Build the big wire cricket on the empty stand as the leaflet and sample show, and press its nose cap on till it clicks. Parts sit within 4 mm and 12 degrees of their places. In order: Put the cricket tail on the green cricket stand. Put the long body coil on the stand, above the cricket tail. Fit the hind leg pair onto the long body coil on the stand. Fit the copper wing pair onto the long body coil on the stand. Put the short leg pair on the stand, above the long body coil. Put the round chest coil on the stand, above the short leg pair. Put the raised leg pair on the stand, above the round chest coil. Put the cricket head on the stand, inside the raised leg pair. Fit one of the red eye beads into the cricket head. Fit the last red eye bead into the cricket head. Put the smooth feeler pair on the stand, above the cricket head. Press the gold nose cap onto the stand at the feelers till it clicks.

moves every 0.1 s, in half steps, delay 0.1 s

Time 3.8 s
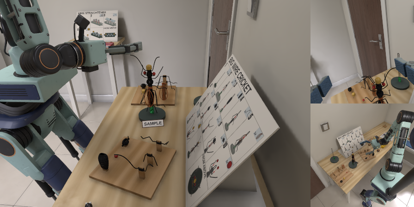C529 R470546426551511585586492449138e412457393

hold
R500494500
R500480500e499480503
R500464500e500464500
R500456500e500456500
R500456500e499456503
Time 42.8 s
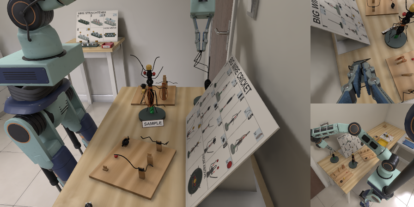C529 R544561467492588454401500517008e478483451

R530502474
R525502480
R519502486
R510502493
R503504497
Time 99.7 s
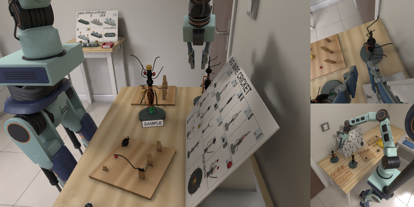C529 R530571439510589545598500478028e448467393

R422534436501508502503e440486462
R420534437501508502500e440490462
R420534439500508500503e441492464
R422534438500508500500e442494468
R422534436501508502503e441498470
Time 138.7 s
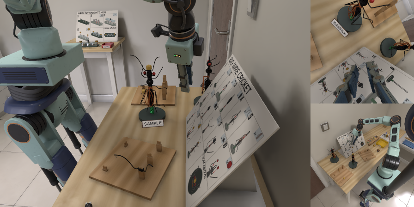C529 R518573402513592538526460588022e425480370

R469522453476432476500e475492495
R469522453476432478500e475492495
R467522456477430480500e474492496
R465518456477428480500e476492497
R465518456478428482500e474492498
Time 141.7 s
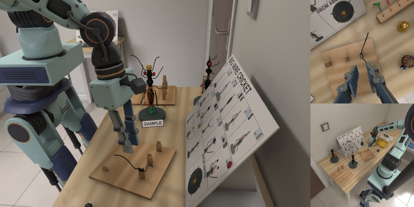C529 R478591360513599494458500409022e396472368

hold
R505514496500500500504
R510530493500500500510
R515544489
R518548490
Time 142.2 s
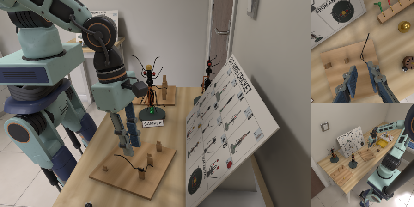C529 R479595359513599494458500409032e399476366

R518552490498498501500
R515548493
R509538495e515530489
R503526497
R501512497
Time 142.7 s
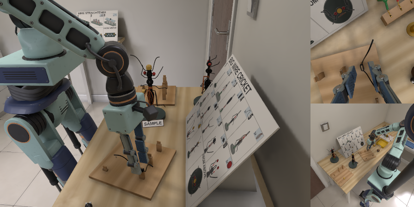C529 R483607357512599494458500409032e405484362

R502504499
hold
R500500500500500500468
hold
hold
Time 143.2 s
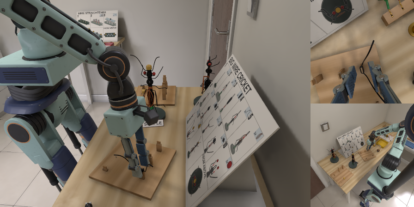C529 R483608357512599494458500409028e405485362

hold
hold
hold
hold
hold
R500498500500504500500
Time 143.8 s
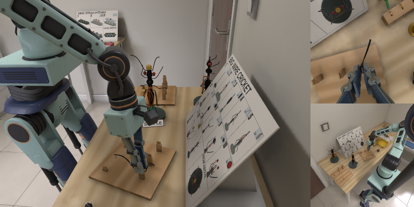C529 R483608357512599494458500409009e405485362

R500498500500508500500
R500494500
R500490500
R500486500
R500484500
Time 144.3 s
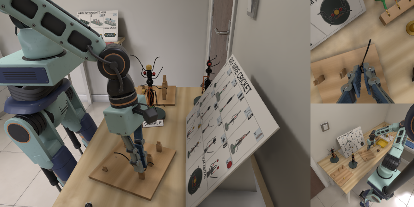C529 R483606357512599493455500411009e405483363

R500484500
R500486500
hold
hold
hold
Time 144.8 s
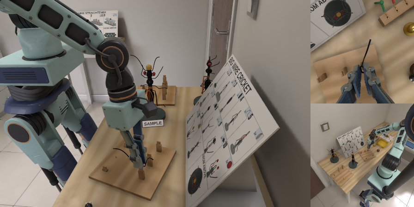C529 R483603357512599494455500411009e405481364

R504488505502502499500
R509474514502504499500
R521470533500510500500
R538472553500514500500e537476518
R549472571500520500500e553476521
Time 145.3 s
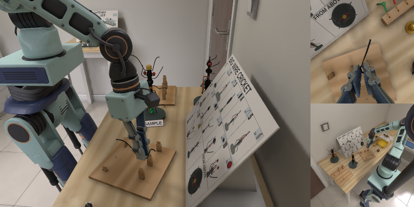C529 R488598364512599493449501414009e408477367

R552470578500526500500e559474528
R551468583500528500500e563472533
R549466583500528500500e562472537
R549464583502530499500e559474540
R545464584502532499500e557476543
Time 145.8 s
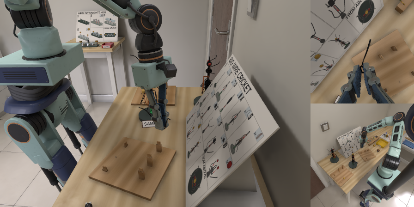C529 R501589386510599490428500430009e424469376

R542462581500532500500e554478544
R541460584500534500500e554478546
R541460586502536499500e553482549
R541460586502536499500e551484549
R539460584500534500500e550488552
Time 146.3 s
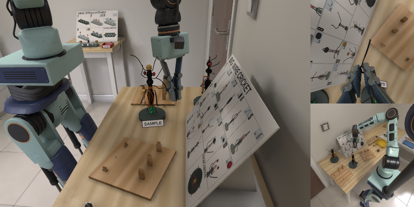C529 R512578409506599488410501457009e438463389

R539460584500534500500e548490552
R539462586500534500500e546494555
R537462587500534500500e546496555
R534464588500532500500
R530466589502530499500
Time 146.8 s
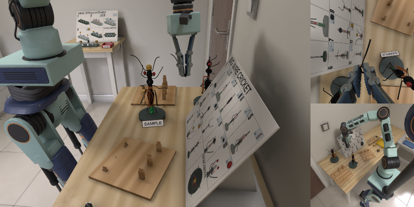C529 R522568432502599486401500487009e451461404

R525470593502530499500
R521474594500528500500
R520476592500526500500e536510556
R521480588500524500500e535514552
R526488569500518500500e535518546
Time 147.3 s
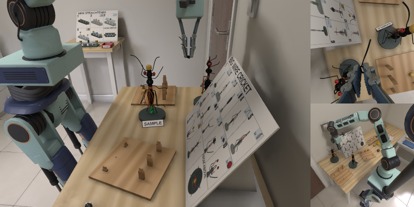C529 R528561457498599486401500513009e461463419

R533496551501512497500e532522536
R530502530501506497500e524522524
R521502514e518516517
R513502507500500500500e507508508
hold
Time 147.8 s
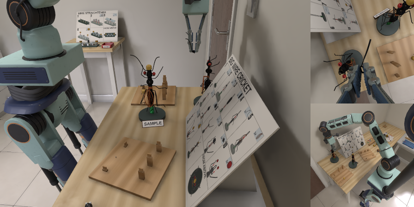C529 R535560465497599487402500519009e467468426

hold
hold
hold
R511500496
R525502494500502500500
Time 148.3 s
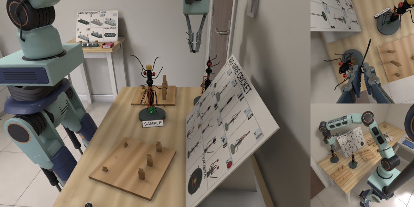C529 R536560465497599487402500519009e468468426

R537504493
R543506491
R545504490
R541504491
R532502494
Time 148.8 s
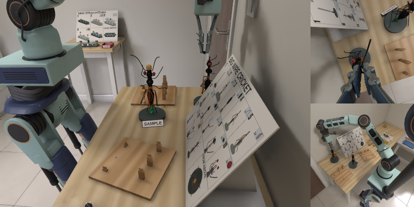C529 R547561462497599487402499520009e473476430

R522502495
R511504496
R504506499499502498500
R500508500
R500510500
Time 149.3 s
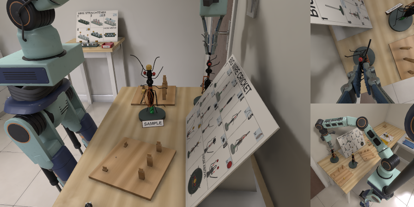C529 R550563462498599486402500520009e475478431

R500512500
R500514500
hold
hold
hold
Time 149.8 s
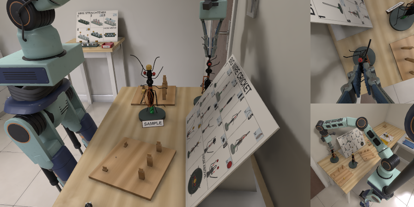C529 R550565461498599486402500521009e475479431

R500508500
R500516500
R500518500
R498514501500498500510
hold
hold
